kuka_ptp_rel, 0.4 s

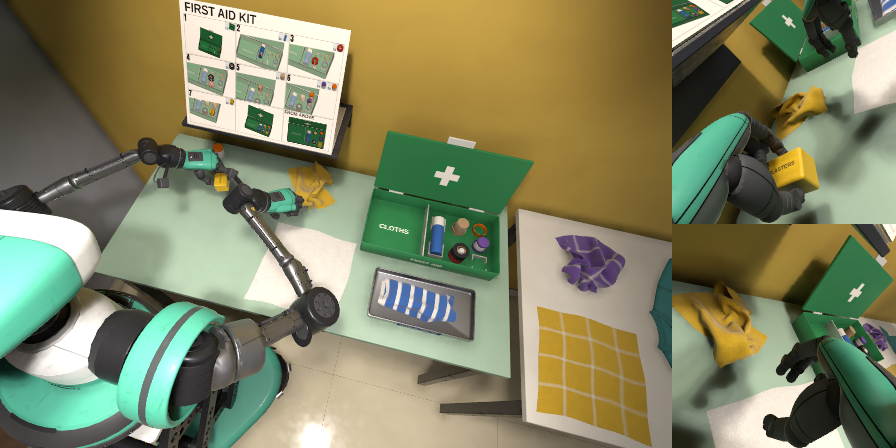R joints 51 38 -52 113 15 -109 85, 518 -195 134, 8 -6 -100, 74 -66 10, 46, tips 15 16 124, 24 77 125, 6 77 125, -10 40 66, -21 39 59. L joints 63 40 -62 94 79 -45 -18, 564 40 134, 15 -22 -96, -50 82 -27, 24, tips 15 -18 124, 15 -70 125, 6 -45 62, -10 -42 56, -22 -42 51. Torso joints 270. Base. Camera 37 -446 1019, 48 9 -87, 28 -96 5

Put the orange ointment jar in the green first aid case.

R: PTP_REL {A1 0.15, A2 -0.26, A3 -0.11, A4 -0.54, A5 -0.03, A6 0.17, A7 -0.13}
R: GRIP(46.5)
L: PTP_REL {A1 0.01, A2 -0.25, A3 0.02, A4 -0.61, A5 0.34, A6 -0.02, A7 -0.49}
L: GRIP(9.2)
SET_base({forward 0.2, left 21.1, turn_left 4.04})
